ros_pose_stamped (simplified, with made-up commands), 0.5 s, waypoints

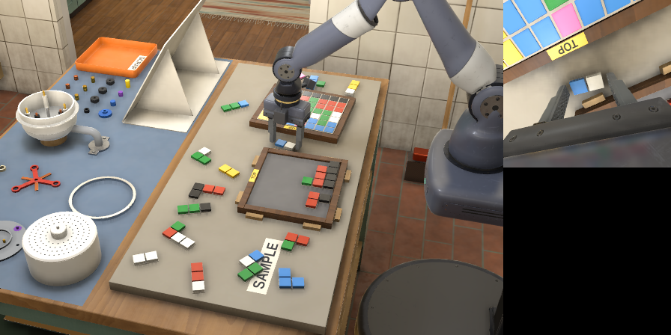R 539 36 44, 0 0 -100, -98 21 0, 63. Base. Camera 261 1429 1035, 20 -77 -61, -97 -26 0
pose: {position: {x: 0.5389, y: 0.0361, z: 0.0437}, orientation: {x: 0.627, y: -0.779, z: -0.001, w: 0.001}}
gripper: {position: 0.0633}
base: {forward: 0.0000, left: 0.0000, turn_left: 0.000}

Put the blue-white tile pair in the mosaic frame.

pose: {position: {x: 0.5390, y: 0.0359, z: 0.0410}, orientation: {x: 0.627, y: -0.779, z: -0.001, w: 0.000}}
gripper: {position: 0.0473}
base: {forward: -0.0002, left: 0.0000, turn_left: 0.000}
